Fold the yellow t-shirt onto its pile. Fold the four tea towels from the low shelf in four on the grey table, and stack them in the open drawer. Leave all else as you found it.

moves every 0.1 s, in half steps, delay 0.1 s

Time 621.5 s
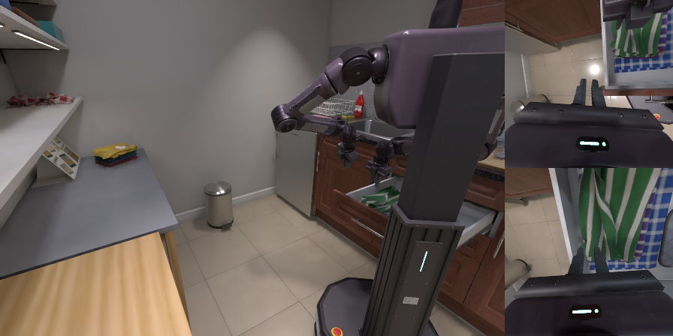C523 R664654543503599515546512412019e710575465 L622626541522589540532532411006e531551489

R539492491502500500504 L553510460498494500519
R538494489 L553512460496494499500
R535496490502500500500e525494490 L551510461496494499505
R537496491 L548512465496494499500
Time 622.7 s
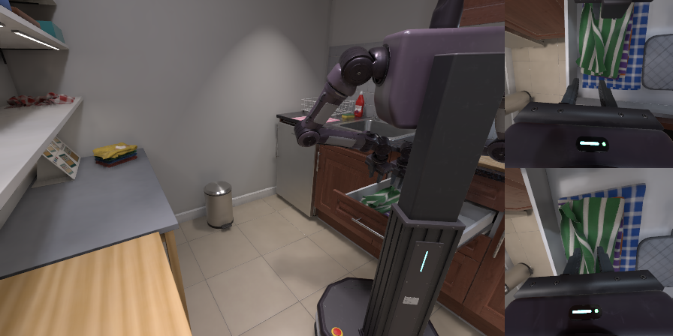C523 R689653537502598520546516413036e725572452 L652637523518592535541525412040e554567492

R535504484502502500500 L535534484496498499500
R534504486504500499500e528486488 L535534484496498499500
R534504486504500499506 L535536482498496500505
R532506487502500500500 L534540486498496500500
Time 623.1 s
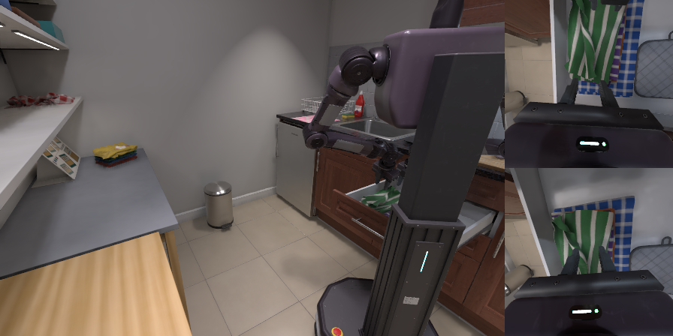C523 R697654534502598522545518413042e731570448 L660645520518593533543523413045e563570492

R530508489502500500503 L532542487
R525512490502500500500 L528538488498498500500
R521514491 L523532491498498500500
R517514492502500500500 L518528492
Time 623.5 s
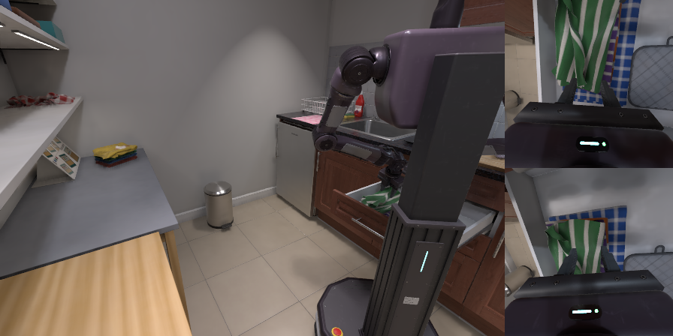C523 R704657532502597523545520413045e734568445 L668654517517593533545522413045e573572493

R512514493502500500503 L516524494498500500503
R510510494 L511516497498498500500
R507506498 L505510497
L502506499e509498506
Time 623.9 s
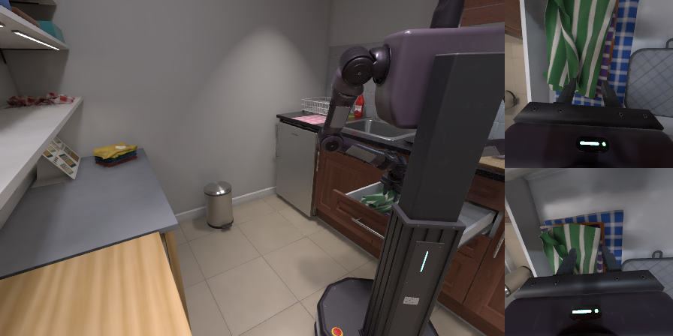C523 R707660531501597524545521413048e736567444 L671659517517593531545521413048e579573492

hold
L498498500
hold
R499498498
hold
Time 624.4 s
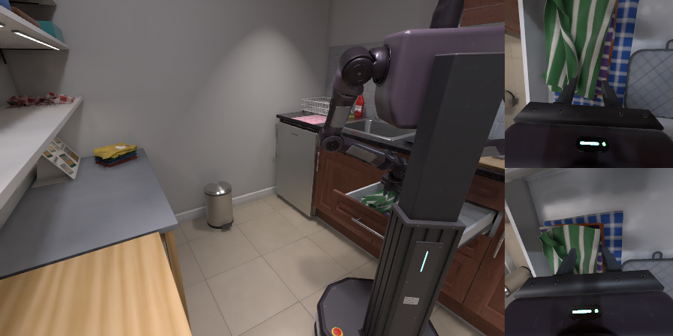C523 R707660531501597524545521413048e736567445 L672660517517593531546521413048e579573492

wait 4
R494498499
hold
hold
hold
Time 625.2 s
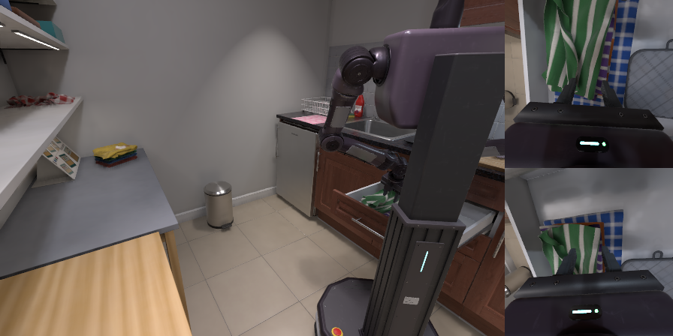C523 R707660531501597524545521413048e736567444 L671660517517593531545521413048e579573492

R498506500498500500500 L499508498498500500500
R498514500495500497496 L499518498495500497496
R498520500491500496500 L498524500493500496500
R498524500489500495494 L498528500493500496494
